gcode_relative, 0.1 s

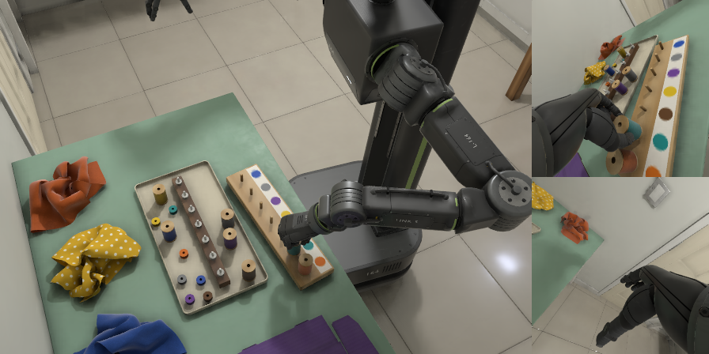R 494 -281 248, 0 0 -100, 100 0 0, 81, tips 13 -10 103, 18 89 104, 3 90 105, -11 90 102, -24 88 86. L 366 371 82, 0 0 -100, -91 42 0, 15, tips 13 -20 104, 13 -57 105, 6 -38 52, -8 -36 47, -18 -35 43. Base. Camera 594 910 1065, -18 -58 -79, -96 29 0

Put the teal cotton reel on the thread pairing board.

T2 G91 G1 X0.0 Y0.2 Z-1.8 A0.0 B0.0 C0.0 S0.0
